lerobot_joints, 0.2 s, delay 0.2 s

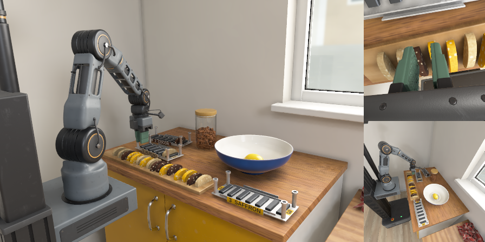R joints -19 12 122 0 46 24, 408 118 984, 0 0 -100, -9 -100 0, 20. Torso joints 518. Base. Camera -378 -805 1362, 73 64 -24, 65 -76 -3
{"j1.pos": -18.8, "j2.pos": 12.0, "j3.pos": 122.1, "j4.pos": -0.3, "j5.pos": 46.0, "j6.pos": 24.1, "grip.pos": 21, "t1.pos": 517.8, "forward.pos": 0.0, "left.pos": 0.0, "turn_left.pos": 0.0}

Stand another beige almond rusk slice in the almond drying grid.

{"j1.pos": -32.5, "j2.pos": 9.8, "j3.pos": 125.7, "j4.pos": -0.4, "j5.pos": 44.8, "j6.pos": 36.8, "grip.pos": 21, "t1.pos": 517.8, "forward.pos": 0.0, "left.pos": 0.0, "turn_left.pos": 0.0}
